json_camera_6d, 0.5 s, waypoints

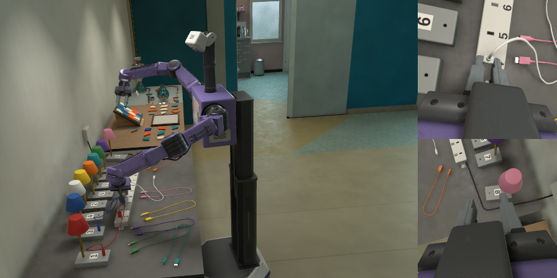R -546 -210 2299, -4 95 -32, -100 -2 5, 40. L -417 260 1807, -2 49 87, 100 -7 6, 16. Base. Camera 1757, -4 -93 -36
{"right": {"position": [-0.546, -0.210, 2.299], "rotation": [-0.037, -0.322, -0.946, -0.999, -0.023, 0.047], "gripper": 0.040}, "left": {"position": [-0.417, 0.260, 1.807], "rotation": [-0.088, -0.869, 0.487, 0.996, -0.068, 0.058], "gripper": 0.016}, "base": [0.000, 0.000, 0.000]}

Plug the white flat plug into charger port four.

{"right": {"position": [-0.546, -0.210, 2.299], "rotation": [-0.037, -0.322, -0.946, -0.999, -0.023, 0.047], "gripper": 0.040}, "left": {"position": [-0.416, 0.265, 1.807], "rotation": [-0.088, -0.869, 0.486, 0.996, -0.068, 0.058], "gripper": 0.000}, "base": [0.000, 0.000, 0.000]}
